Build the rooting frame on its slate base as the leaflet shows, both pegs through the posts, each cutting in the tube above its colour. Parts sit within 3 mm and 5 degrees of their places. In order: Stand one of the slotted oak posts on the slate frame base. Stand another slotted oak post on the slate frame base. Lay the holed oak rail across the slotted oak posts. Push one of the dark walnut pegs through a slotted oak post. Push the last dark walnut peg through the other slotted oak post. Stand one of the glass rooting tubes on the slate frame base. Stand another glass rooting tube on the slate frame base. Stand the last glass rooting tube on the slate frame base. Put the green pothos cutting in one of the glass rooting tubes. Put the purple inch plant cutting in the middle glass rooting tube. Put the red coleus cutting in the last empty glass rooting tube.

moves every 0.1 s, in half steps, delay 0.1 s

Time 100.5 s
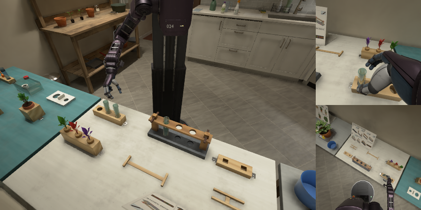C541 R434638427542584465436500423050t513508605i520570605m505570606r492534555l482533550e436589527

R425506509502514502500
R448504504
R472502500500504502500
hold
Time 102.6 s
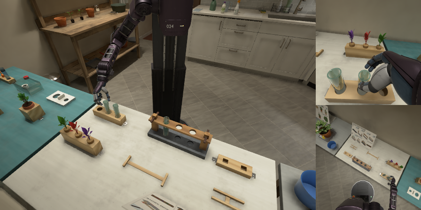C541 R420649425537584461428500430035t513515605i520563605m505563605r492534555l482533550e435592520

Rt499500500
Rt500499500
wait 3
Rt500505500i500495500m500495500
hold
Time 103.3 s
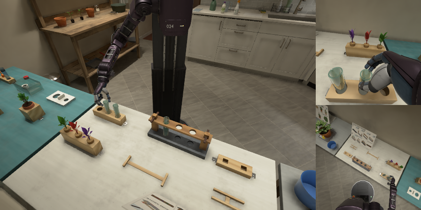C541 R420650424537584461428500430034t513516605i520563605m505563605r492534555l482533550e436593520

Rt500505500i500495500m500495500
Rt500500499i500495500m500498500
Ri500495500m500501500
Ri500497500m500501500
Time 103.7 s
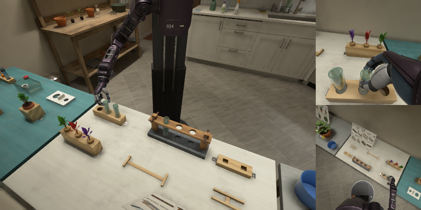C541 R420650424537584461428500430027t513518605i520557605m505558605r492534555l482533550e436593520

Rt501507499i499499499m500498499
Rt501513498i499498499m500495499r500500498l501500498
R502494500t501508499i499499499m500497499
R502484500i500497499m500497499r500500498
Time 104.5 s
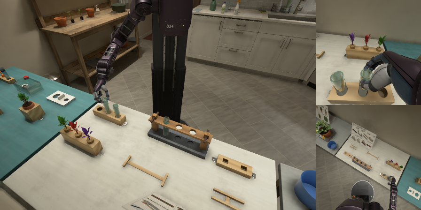C541 R420645425537584461428500430024t512520604i520556605m506558605r492534552l482533546e435591521

R502452500t501513497i499495499m499494498r500500498
R502462498r500500498l500501498
R502476498i499494499m500494498r500500498
R502490498r500501498
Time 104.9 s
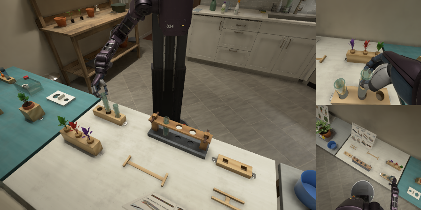C541 R420636425537584461428500430024t513521604i520556605m505558605r492534549l482534544e433589523

hold
hold
R505496482
R511490465
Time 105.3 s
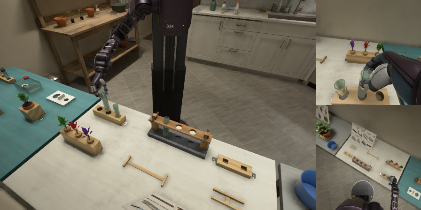C541 R420635424537584461428500430024t513521604i520556606m505558605r492535548l482534543e433588523

R516484441r500501499l500501499
R522480423
R529476410500498500500
R535472404500496500500e484520411
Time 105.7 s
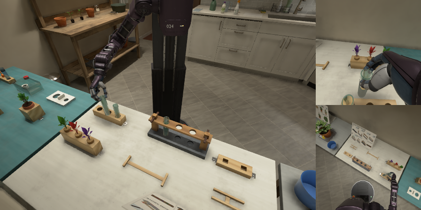C541 R424632411537584462428500430024t513521604i520556606m505558605r492536547l482535543e432594513

R547468407500490500500
R558466414500486502500
R569466429500480502500
R581464438500474502500
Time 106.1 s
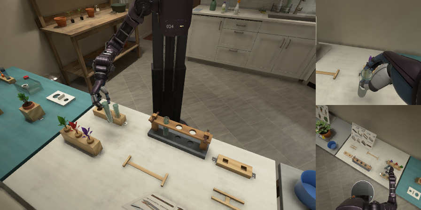C541 R435625391540585465434500425024t513521604i520556606m505558605r492536547l482535543e430597494

R590464452500470500500
R595464465498466500500
R598466477498464502500
R599466485500462502500
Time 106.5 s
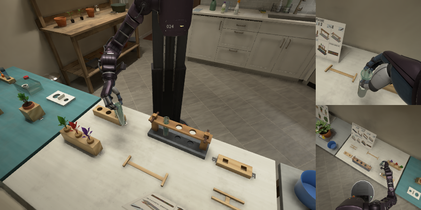C541 R454618382546585475454499411024t513521604i520556606m505558605r492536547l482535543e430597480

R599468487500462500500
R597470487500462500500
R601470489500462500500
R603472490500462500500
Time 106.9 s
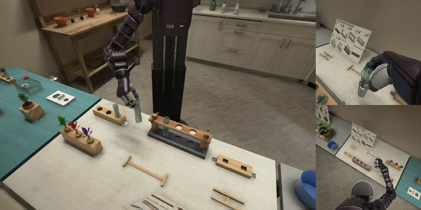C541 R475611379550586489480499402024t513521604i520556606m505558605r492536547l482535543e432596468

R605482492500464500500t500512497
R609494496498468500500
R608510500498472500500
R606520504500474502500
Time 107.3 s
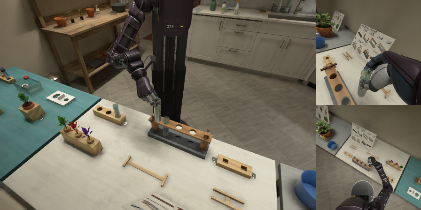C541 R498609378551586501505498400024t512521604i520556606m505558605r492536547l482535543e440596455

R598526505500478502500
R584526504498484500500
R562526505498488498500
R540526505500492500500
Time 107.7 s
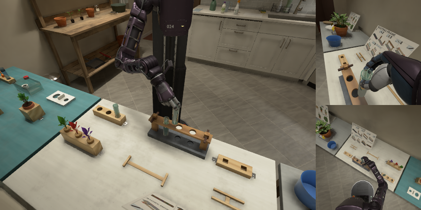C541 R518615379549587508521498402023t512521604i520556606m505558605r492536547l482535543e452599449

R520526503
R508522503
R502514502
hold
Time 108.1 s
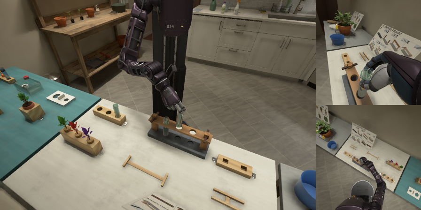C541 R521620379549587510523498403024t512521604i520556606m505558605r492536547l482535543e455601449

hold
R502498502
hold
R504506502
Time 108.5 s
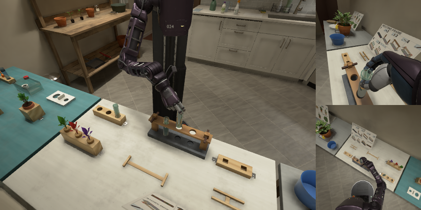C541 R521620379549587510523498403023t512521604i520556606m505558605r492536547l482535543e455601450

R506514502
R504518502
R502524502
R502538502
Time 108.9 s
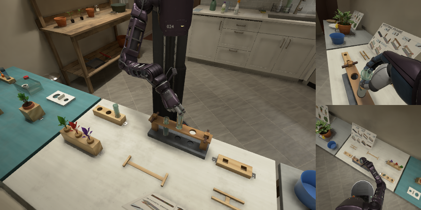C541 R522624379549587510523498403023t512521604i520556606m505558605r492536547l482535543e456602451

R502550500
R502556500498500502500
R502558502
R502556502
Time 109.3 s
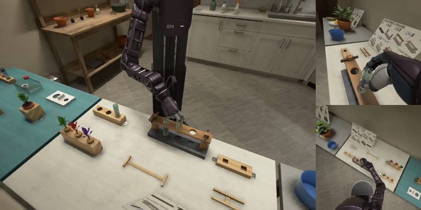C541 R522636379549587509523498403023t512521604i520556606m505558605r492536547l482535543e458604454

R502548502500500500500
R502536502
R502522500
R502516500
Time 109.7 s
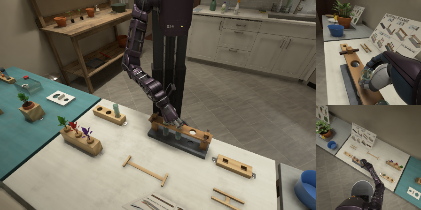C541 R522644379549587510523498403023t512521604i520556606m505558605r492536547l482535543e459605455

R502512502
R502508502
hold
hold
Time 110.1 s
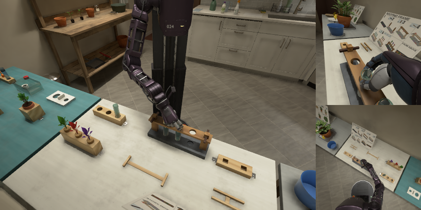C541 R522647379549587510523498403023t512521604i520556606m505558605r492536547l482535543e460605455

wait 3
R500498504
hold
R502498502
hold
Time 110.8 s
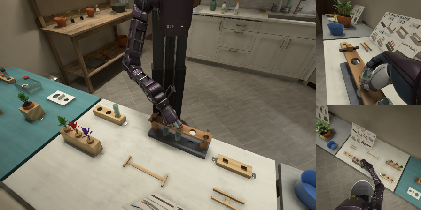C541 R522647380549587510523498403023t512521604i520556606m505558605r492536547l482535543e459605455

hold
hold
R502502502
R502504502
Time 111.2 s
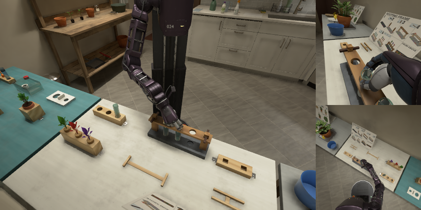C541 R522647380549587510523498403023t512521604i520556606m505558605r492536547l482535543e459605455

hold
hold
Rt501508498i500495498m500495498
R500502500500500498500t500503500i500498500m500498500
Rt500499500i500501500m500501500
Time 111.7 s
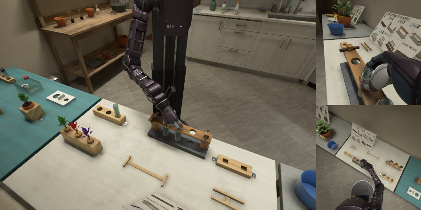C541 R522647380549587510523498403024t512520604i520556605m505558605r492536547l482535543e459605455

Rt500497500i499504500m500504500
Rt500496500i499505500m500505500
Rt500488500i500516500m500513500r500500503l500499503
Rt500490500i500512500m500510500r500499503
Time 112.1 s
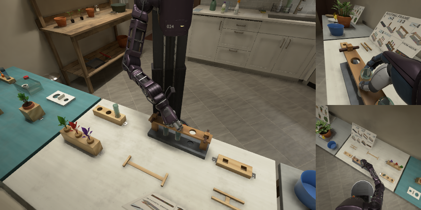C541 R521647380550586510523498403033t512516605i519561606m505562605r492536547l482535543e459605455

Rt500494500i500507500m500506500r500498506l501498505
Rl500500503
R502496500r500500503l500500502
R494484500r500500502l500500501
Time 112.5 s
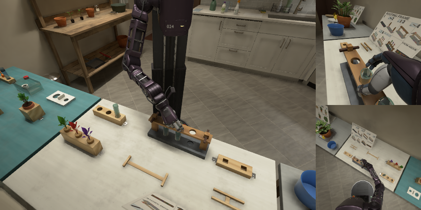C541 R521647380550586510523498403050t512508605i519571606m505571605r492534553l482534548e459605455

R484468499l500500501
R468454506500504500500
R453448515500512500500r500500501l500499502
R443460536502522498500
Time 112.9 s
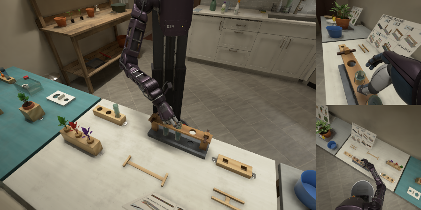C541 R516640380550586508521498402050t512508605i519571606m505571605r492534555l482534549e455604456

R436482557502532498500
R429494569502536498500
R424498573500536498500
R418500572500534498500
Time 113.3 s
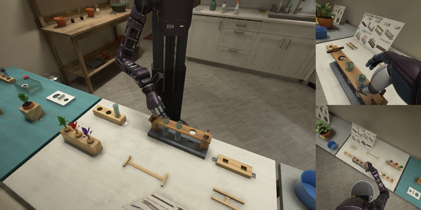C541 R501635392552586497497499400050t512508605i519571606m505571605r492534555l482533550e446606472

R415500570502532498500
R413502568502528498500
R409504566500526500500
R407504559500524500500
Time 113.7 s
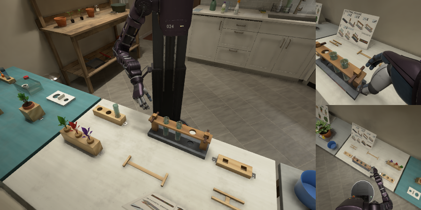C541 R482635406551585486474499403050t512508605i519571606m505571605r492534555l482533550e438603494

R404506553502522500500
R400508545502518500500
R397510535500514500500
R394510524500510500500
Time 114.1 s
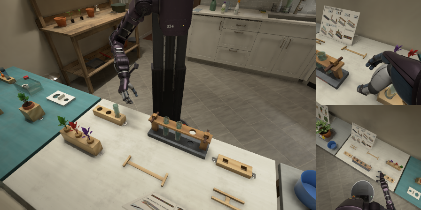C541 R460636417549585479460500408050t512508605i519571606m505571605r492534555l482533550e431593511

R395510514500508500500
R401512507
R414510502
R438508499
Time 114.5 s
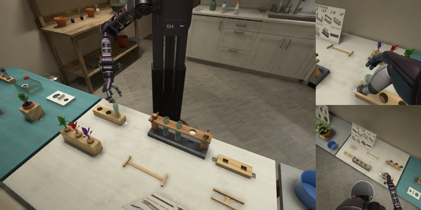C541 R437639420548584476456500410050t512508605i519571606m505571605r492534555l482533550e419579514

R462504497
R484502499
R496500500
hold
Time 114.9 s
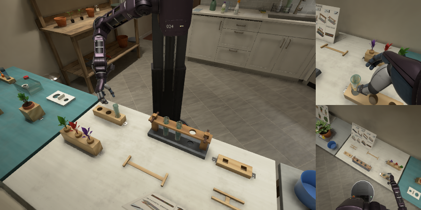C541 R430639420548584476456500410050t512508605i519571606m505571605r492534555l482533550e413571510

hold
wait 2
R504500498
R506502498
hold
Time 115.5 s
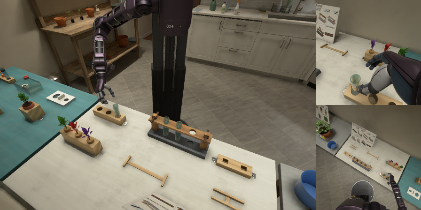C541 R430640420548584476456500410050t512508605i519571606m505571605r492534555l482533550e413571510

hold
hold
R508510495t500504500i501497500m500495500
R515522491
R519528491t500504500i500497500
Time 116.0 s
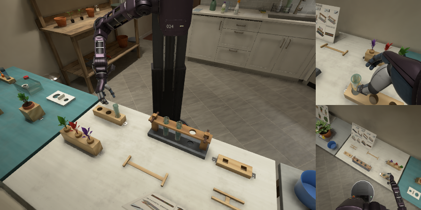C541 R430641419548584476456500410048t512509605i520570606m505570605r492534555l482533550e414573509

R521530491i500499500
R519528491t501507499i499497499m500497499r500500499l501500499
R515522493t500502500m500498500r499500500l501500500
R512518495t500506499i500495499m500496499r500500499l500500499
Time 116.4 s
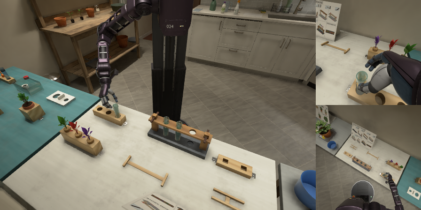C541 R434647417548584476456500410039t513514605i520567606m505565605r492534555l482533550e417579508

R510516495t500501500i500499500m501500500r500500501l500500501
Rt500506499i500498500m500498499r500500499l500500499
R504502498t500501500i500500501m500500501r500500501l500500501
Rt500505499i500497500m500497500r500500499l500500499
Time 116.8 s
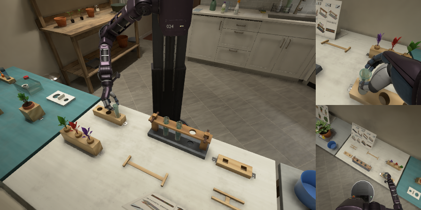C541 R436650417548584476456500410032t513518604i519564605m505563605r492534555l482533550e419582507

Rt500496501i500499500m500500501r500500501l500500501
Rt500496501
hold
R502498500m500501500
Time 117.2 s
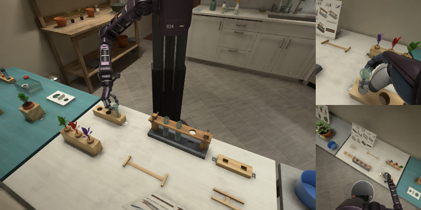C541 R436650417548584476456500410032t513517604i519562605m505562605r492534556l482533550e419583507

R500498500
hold
hold
hold
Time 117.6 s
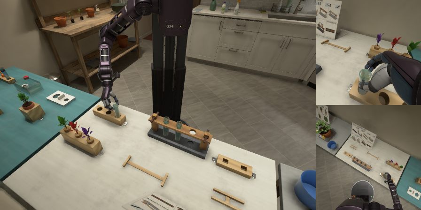C541 R436650417548584476456500410034t513516605i519562605m505563605r492534556l482533551e419582507

Rt500506500i500496500m500495500
hold
Rt500506500i500496500m500495500
Rt500501500i501500500m500495500
Rt500504499i500499500m500498499r500500499l500500499
